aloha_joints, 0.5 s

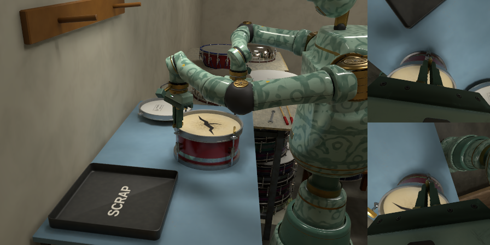R joints 100 32 -100 122 121 -99 43, 356 -98 161, -1 -1 -100, -98 22 1, 7. L joints 84 17 -76 70 117 -119 -46, 557 99 160, 0 -1 -100, 68 -73 1, 7. Torso joints 388. Base. Camera 388 1234 649, 12 -91 -39, -99 -14 2
[1.470, 0.295, -1.319, 1.221, 2.040, -2.078, -0.797, 0.06, 1.748, 0.551, -1.740, 2.131, 2.117, -1.732, 0.755, 0.06, 0.388, 0.000, 0.000, 0.000]

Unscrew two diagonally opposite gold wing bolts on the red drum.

[1.576, 0.303, -1.506, 1.210, 2.114, -1.924, 0.313, 0.00, 1.595, 0.558, -1.573, 2.123, 2.142, -1.925, -0.344, 0.00, 0.388, 0.000, 0.000, 0.000]
